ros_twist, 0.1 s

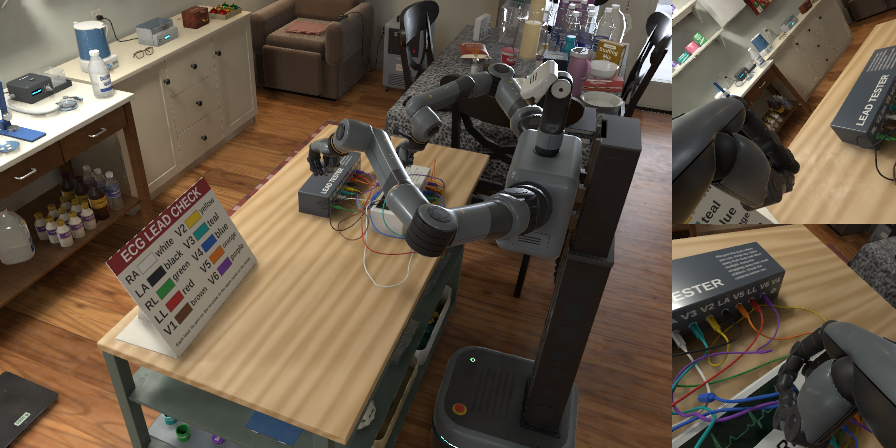R 491 -177 140, 13 33 -94, 45 -86 -24, 0, tips 17 40 106, 24 48 107, 6 45 64, -14 43 56. L 613 140 294, 16 -11 -98, -83 51 -20, 0, tips 14 -41 121, 24 -49 124, 6 -51 125, -13 -52 121. Base. Camera 50 1495 1129, 30 -76 -57, -93 -36 0

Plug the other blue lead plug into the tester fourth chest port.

right_twist: {linear: {x: -0.010, y: -0.067, z: 0.086}, angular: {x: -0.01, y: 0.00, z: 0.46}}
right_gripper: {position: 0.000}
right_thumb: {thumb_x: 0.000, thumb_y: 0.000, thumb_z: 0.000}
right_index: {index_x: 0.000, index_y: 0.000, index_z: 0.000}
right_middle: {middle_x: 0.000, middle_y: 0.000, middle_z: 0.000}
right_ring: {ring_x: 0.000, ring_y: 0.000, ring_z: 0.000}
left_twist: {linear: {x: 0.000, y: 0.000, z: 0.000}, angular: {x: 0.00, y: 0.00, z: 0.00}}
left_gripper: {position: 0.000}
left_thumb: {thumb_x: 0.000, thumb_y: 0.000, thumb_z: 0.000}
left_index: {index_x: 0.000, index_y: 0.000, index_z: 0.000}
left_middle: {middle_x: 0.000, middle_y: 0.000, middle_z: 0.000}
left_ring: {ring_x: 0.000, ring_y: 0.000, ring_z: 0.000}
cmd_vel: {linear: {x: 0.000, y: 0.000}, angular: {z: 0.00}}
